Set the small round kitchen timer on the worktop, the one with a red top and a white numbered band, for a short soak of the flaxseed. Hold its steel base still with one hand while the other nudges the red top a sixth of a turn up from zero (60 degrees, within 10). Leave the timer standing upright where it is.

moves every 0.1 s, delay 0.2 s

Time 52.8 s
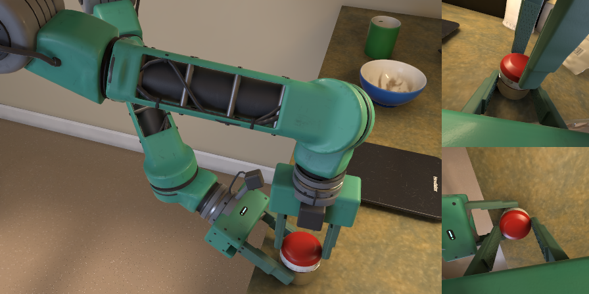C540 R536639352499600500595501468059e445553366 L538647351582535454451500413061e451575453

R501500500500535500500
R501500500500527500500
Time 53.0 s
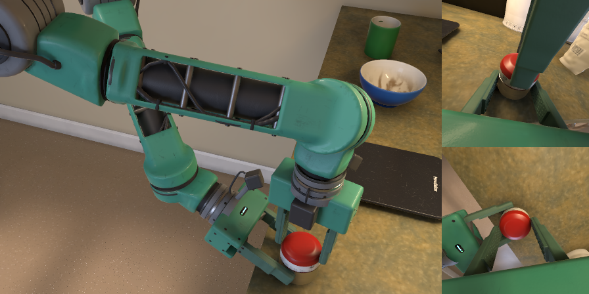C540 R536639352499600500581501442059e445554366 L538647351582535454451500413061e451575453

R501500500500516500500
R501500500500508499500
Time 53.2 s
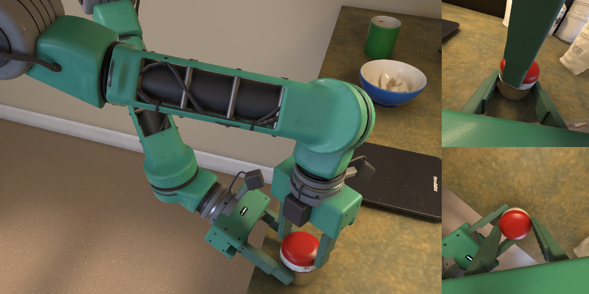C540 R536639352499600501564501423059e445555366 L538647351582535454451500413061e451575453

R501500500500503499500
hold
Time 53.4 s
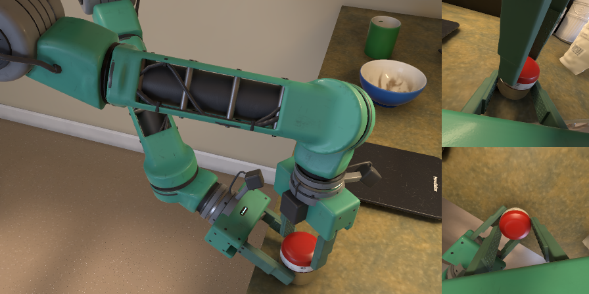C540 R536639352499600501553501415059e445555366 L538647351582535454451500413061e451575453

hold
R501500500500499500513 L499501500500500500517
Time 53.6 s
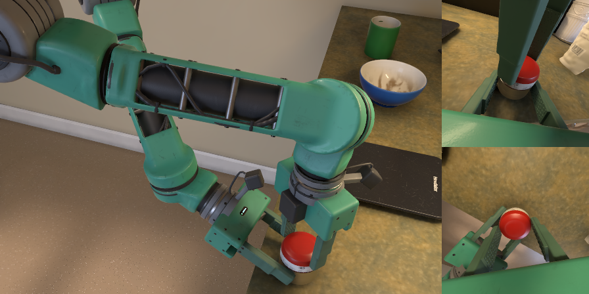C540 R536639352500600501550501414059e445555366 L538647351582535454451500413061e452575453

hold
hold
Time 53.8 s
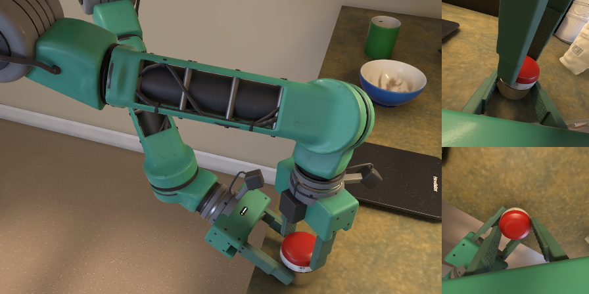C540 R536639352500600501550501413059e445555366 L538647351582535454451500413061e452575453

hold
L501498500
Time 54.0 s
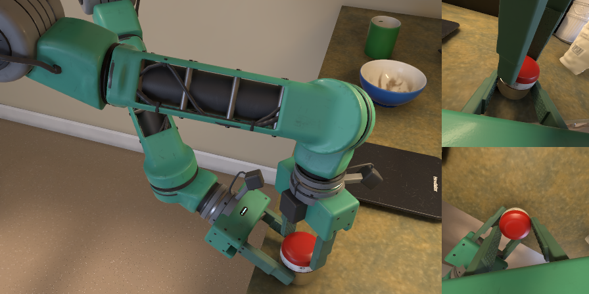C540 R536639352500600500550501414059e445555366 L538647351582535454451500413063e452575453

R500500500500500500500
hold
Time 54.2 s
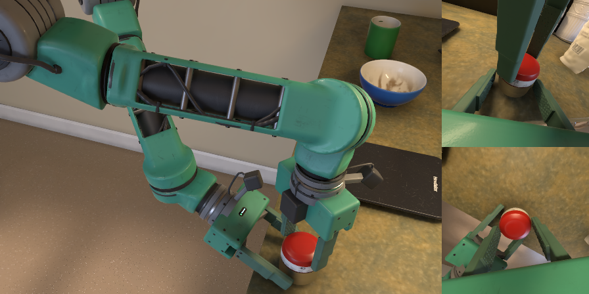C540 R536639352500600500551501414062e445555366 L538647351582535454451500413074e451575453

hold
R500499500
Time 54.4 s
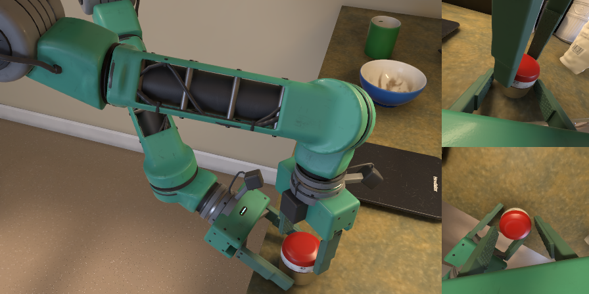C540 R536639352500600500551501414072e445555366 L538647351582535454451500413078e451575453

R500495500 L496499502
R499488501 L490497505500500500526
R496472502 L475493513
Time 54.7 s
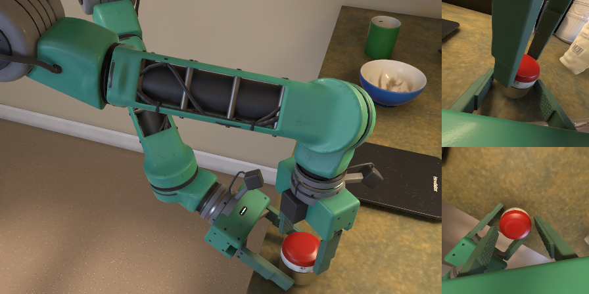C540 R536639352500600500551501414072e445555366 L538647351582535454451500413078e451575453

R492458504 L462486521
R487452508 L454482526
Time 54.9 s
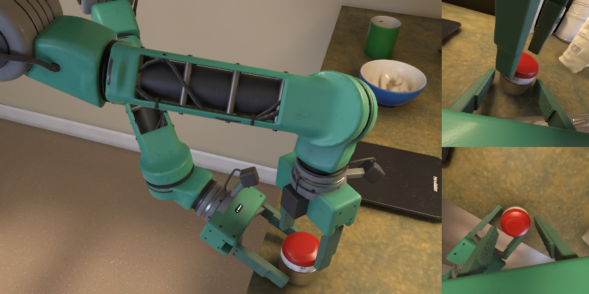C540 R536636352500600500551501414072e444555366 L535646353582535454451500413078e450576455

R480457511500500500508 L456477525
R475465513 L460474521
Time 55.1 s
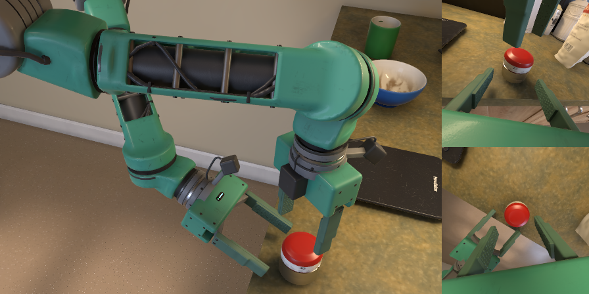C540 R534626353500600500551500414072e442555367 L526643358582535454451500413088e445578463

R473474514 L466475518
R480484511e483494505 L478482512e494500518
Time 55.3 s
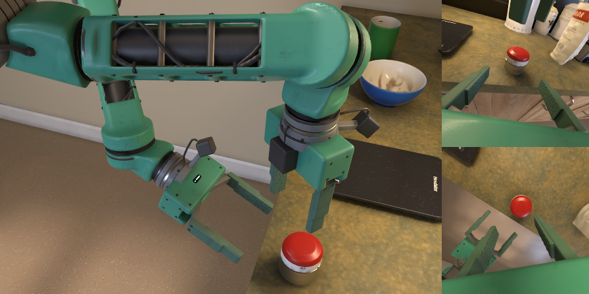C540 R530617355501600500551500414072e437555368 L518638362582535454451500413104e441579472

R489492506 L489490506e497499511
R496498502 L497495501e499499503
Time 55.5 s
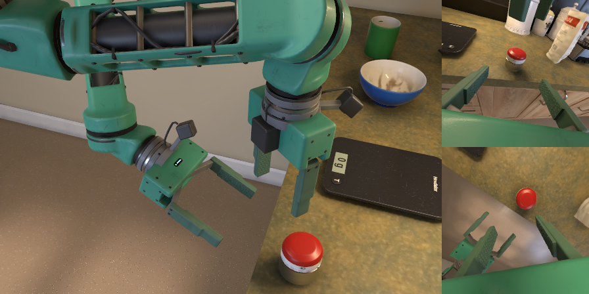C540 R526614358501600500551500414078e431556369 L512635365581535454451500413104e438578480

Le500499501
hold
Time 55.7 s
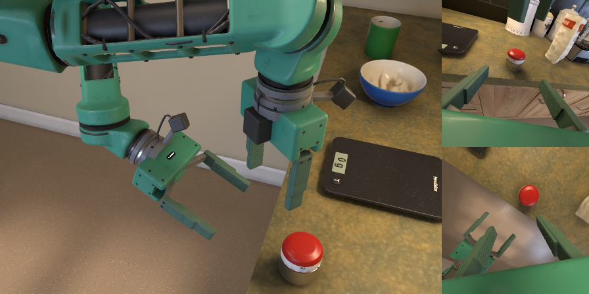C540 R523612359501600500551500414080e429554370 L509632367582535454451500413104e437578482

hold
hold
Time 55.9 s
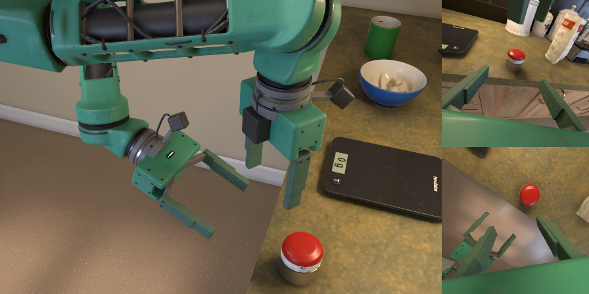C540 R523612360500600500551500414080e429554370 L509632367582535454451500413104e437578483

hold
hold
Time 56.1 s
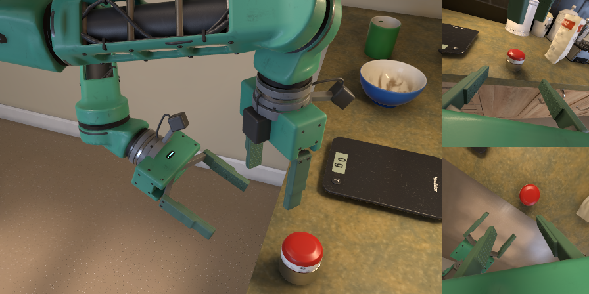C540 R523612360500600500551500414080e429554370 L509632367582535454451500413104e437578483

hold
hold
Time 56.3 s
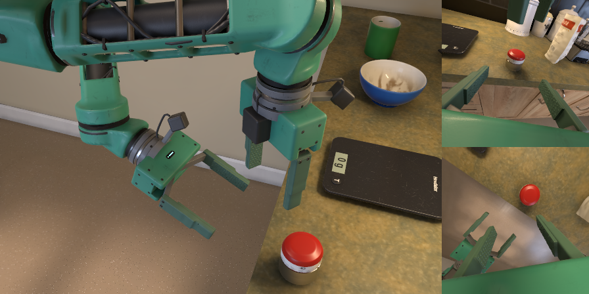C540 R523612360500600500551500414080e429554370 L509632367582535454451500413104e437578483

hold
hold
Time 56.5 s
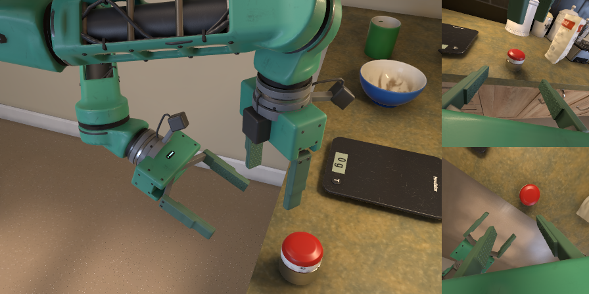C540 R523612360500600500551500414080e429554370 L509632367582535454451500413104e437578483

hold
hold
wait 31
done
